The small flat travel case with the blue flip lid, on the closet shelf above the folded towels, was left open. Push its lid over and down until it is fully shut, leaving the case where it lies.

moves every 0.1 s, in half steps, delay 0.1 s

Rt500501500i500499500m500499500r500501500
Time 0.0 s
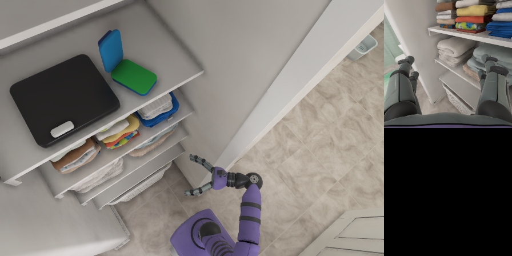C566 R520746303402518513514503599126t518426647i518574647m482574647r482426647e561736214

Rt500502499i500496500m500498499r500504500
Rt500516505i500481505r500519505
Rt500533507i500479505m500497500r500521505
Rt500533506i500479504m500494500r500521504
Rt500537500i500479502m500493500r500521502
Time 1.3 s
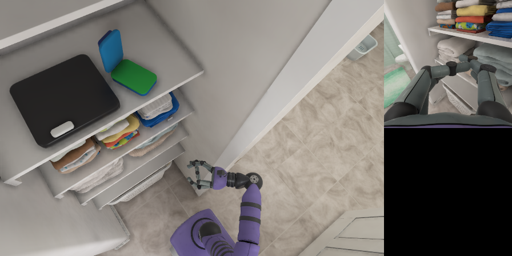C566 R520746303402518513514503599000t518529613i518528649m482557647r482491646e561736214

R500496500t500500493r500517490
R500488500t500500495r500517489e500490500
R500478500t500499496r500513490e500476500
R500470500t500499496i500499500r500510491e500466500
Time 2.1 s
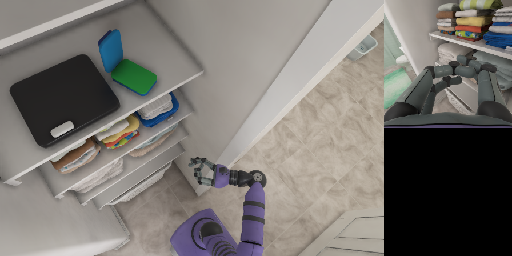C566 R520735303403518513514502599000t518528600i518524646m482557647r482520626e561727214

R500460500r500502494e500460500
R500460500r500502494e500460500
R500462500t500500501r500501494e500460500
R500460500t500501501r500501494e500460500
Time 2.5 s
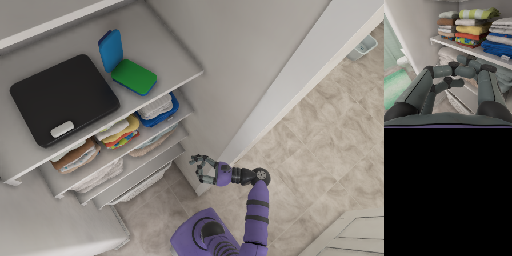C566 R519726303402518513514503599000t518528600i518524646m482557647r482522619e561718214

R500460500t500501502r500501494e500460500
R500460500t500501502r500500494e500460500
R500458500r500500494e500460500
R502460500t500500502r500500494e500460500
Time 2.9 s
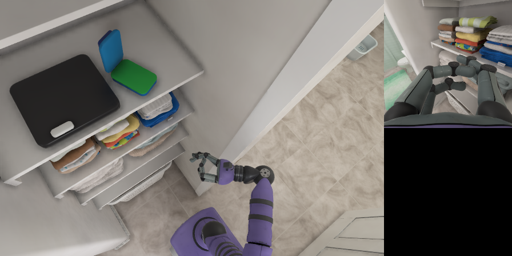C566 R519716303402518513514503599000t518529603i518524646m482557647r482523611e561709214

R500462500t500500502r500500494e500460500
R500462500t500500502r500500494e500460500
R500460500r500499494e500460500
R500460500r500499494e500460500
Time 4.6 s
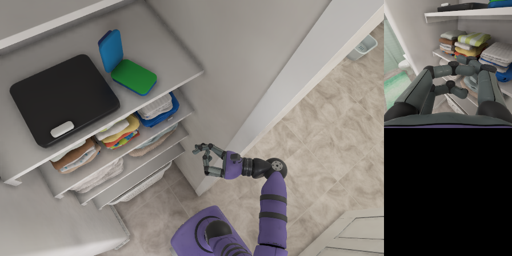C566 R520693303403518514514502599000t518529605i518525646m482557647r482522597e561684214

R470426541542512497500
R465416548550514495500
R460412554552514493500
R457412556553516491500
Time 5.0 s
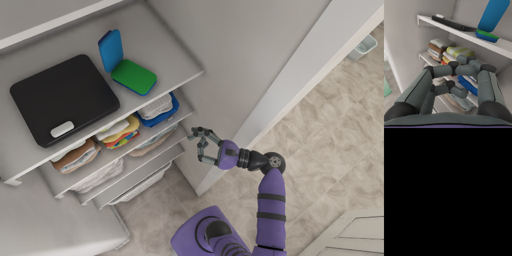C566 R513677313405515526521470593000t518529605i518525646m482557647r482522597e561683215

R455414559553518489500
R453416559552518485500
R452420562552518483500
R449422566553518482500
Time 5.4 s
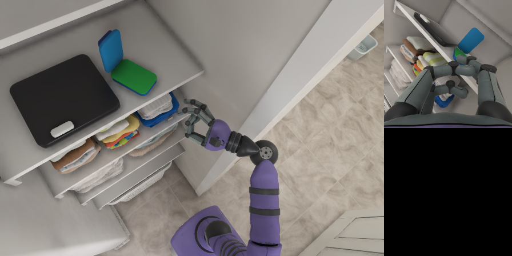C566 R503658326410511542525434571000t518529605i518525646m482557647r482522597e558681222

R445426567551520481500
R441432570550520477500
R440438572548520475500
R443450570544520476500
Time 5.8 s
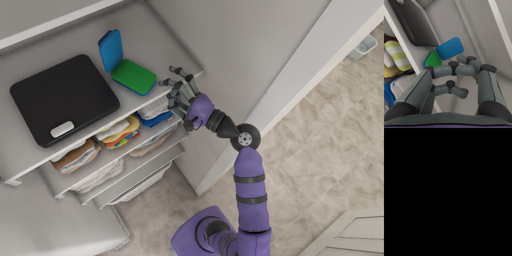C566 R491642341418506557519409537000t518529605i518525646m482557647r482522597e554678234

R446460563538518477500
R456470551531516481500
R466480540523512485500
R478488523516508490500
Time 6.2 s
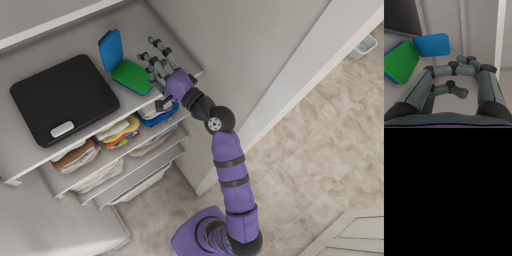C566 R481633354426502567507401510000t518529605i518525646m482557647r482522597e550677247

R488494513509504496500
hold
hold
R500500500
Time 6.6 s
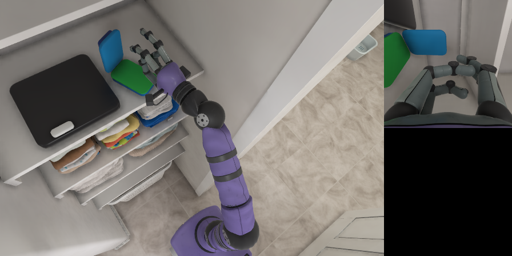C566 R477631359429499571500400500000t518529605i518525646m482557647r482522597e548677251

hold
hold
R483502516500500498500
R464502534
R449504550
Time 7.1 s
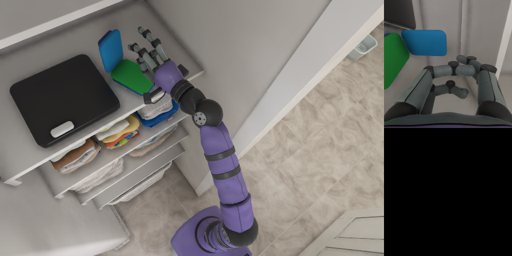C566 R474631361429500571500400500000t518529605i518525646m482557647r482522597e548677253

R442502555
R442500553500502500500
R447504548
R462508535
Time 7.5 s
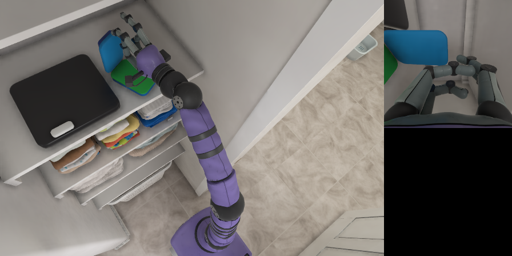C566 R463632372430501571499400500000t518529605i518525646m482557647r482522597e541680269

R480510519
R493512508
R498516500
R500518500
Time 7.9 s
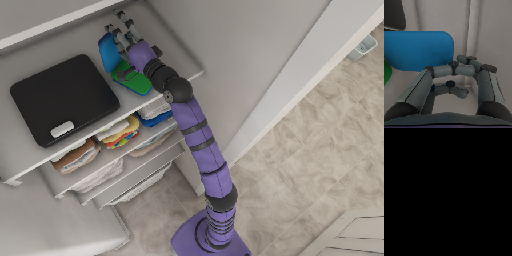C566 R457635377430501571499400500000t518529605i518525646m482557647r482522597e537683275

R504516499
R507510496
R511504494i500498500
R518502490498500498500i500495499
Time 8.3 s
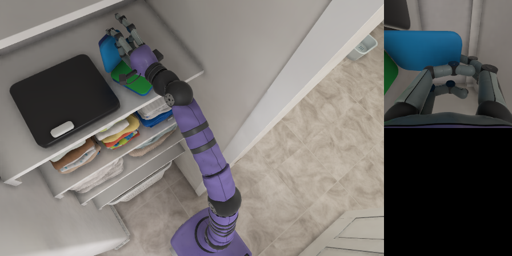C566 R458637376430500571500400500000t518529605i518527647m482557647r482522597e539681272

R524504487497500497500i500492499
R531506483495500495500i500489498
R535510482494500493500i500488497
R538512477492500491500t500500499i500492498
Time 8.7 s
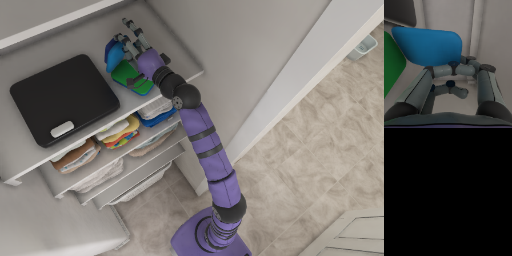C566 R464638373430504571497400503000t518529605i518522646m482557647r482522597e542680268

R542516475490500490500i500498499
R542520475487500486500i500502501
R542524477484500485500i500504501
R540528477482500483500
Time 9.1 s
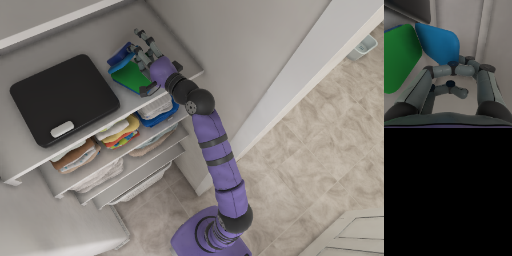C566 R473643368431516570488401511000t518529605i518522646m482557647r482522597e545678261

R538532477482500483500
R535532480482500481500
R531534481479500480500
R527536484479500478500
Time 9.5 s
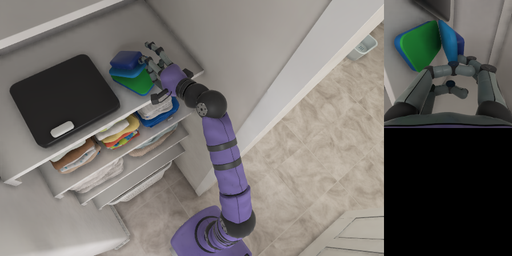C566 R481650363434534567476406524000t518529604i518524647m482557647r482522597e547678258

R524534487479500478500
R518532490480500482500
R513530493482500483500
R509526494484498485500
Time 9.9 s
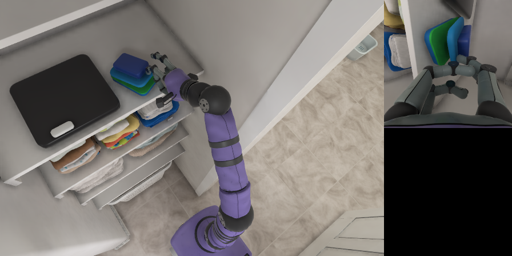C566 R486658360440551561464414537000t518529604i518525647m482557647r482522597e546678262

R505520497487498486500
R503516497490500490500
R502512498494500493500
R502508498497500497500
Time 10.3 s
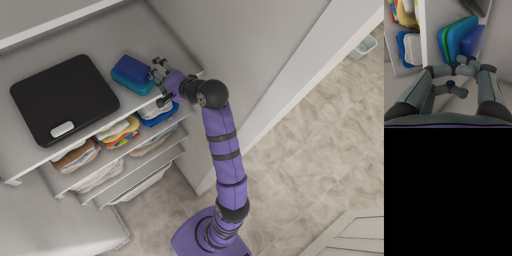C566 R488663359446564555455423545000t518529604i518525647m482557647r482522597e544680268

R502508500
R500506500
R500502500i500497500
R498488502500500500500i500494499
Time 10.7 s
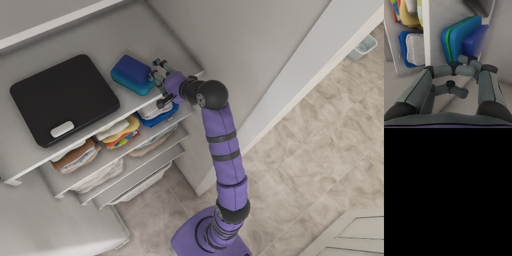C566 R488664359446564554455423545000t518529604i518527647m482557647r482522597e544680267

R500472500503500503500i500492499
R509462486508500507500i500496499
R521460467512500510500i500501500
R534468448510500510500
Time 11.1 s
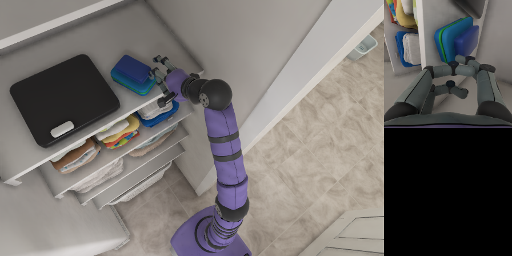C566 R489658357444560557457420543000t518529604i518522646m482557647r482522597e544680268

R539480443508500509500
R525490464i500501500
R508496488
hold
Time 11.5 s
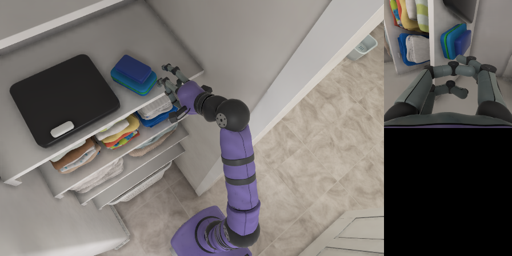C566 R495654347441554560461416538000t518529604i518524646m482557647r482522597e549677253

hold
hold
hold
R511496483t500469534m500467500r500470542
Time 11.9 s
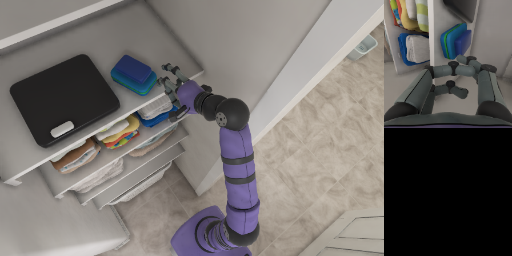C566 R495654348441555560461416539000t518529604i518524646m482557647r482522597e549677253

R523490464t500449541i500505500m500472500r500450549
R535486445t500441535i500511500m500483499r500446541
R540488438t500460514i500516500m500504499r500457515
R540494440t500471503i500518500m500514499r500470503e504502442
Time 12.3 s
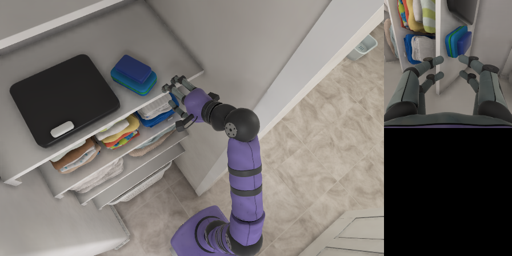C566 R500652339441555560461416538037t518477645i518531646m482533647r482476645e550677247

R537498445t500476500i500519500m500518500r500476501e501504447
R526500458t500476499i500519500m500519500r500478500e502504461
R516500472t500479500i500519500m500519500r500480500
R510500488t500481500i500519500m500519500r500481500
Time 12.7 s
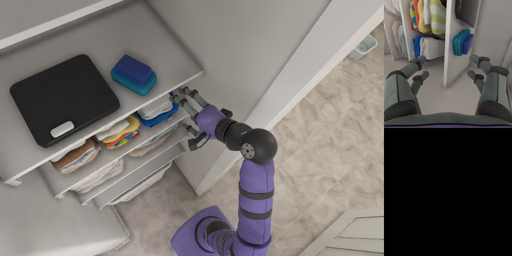C566 R507652328441554560461416538090t518447647i518553647m482553647r482447647e551678235

Rt500484501i500518500m500518500r500482500
Rt500491501
Rt500493500
Rt500497499
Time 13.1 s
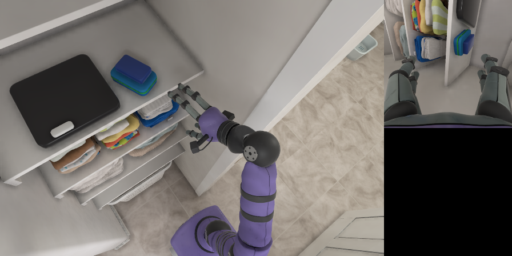C566 R508652328441555560461416539126t518428647i518573647m482573647r482427647e551678234

Rt500499499
hold
hold
hold
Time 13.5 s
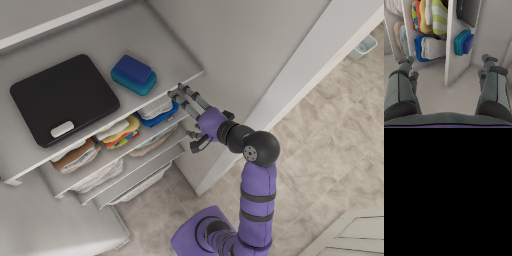C566 R508652328441555560461416539126t518427647i518574647m482574647r482426647e551678234

hold
hold
hold
hold
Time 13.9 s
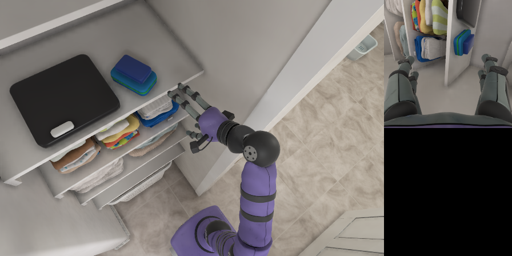C566 R508652328441555560461416539126t518427647i518574647m482574647r482426647e551678234

hold
hold
hold
hold
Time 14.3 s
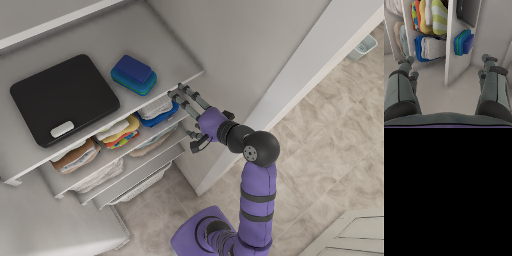C566 R508652328441555560461416539126t518427647i518574647m482574647r482426647e551678234

done
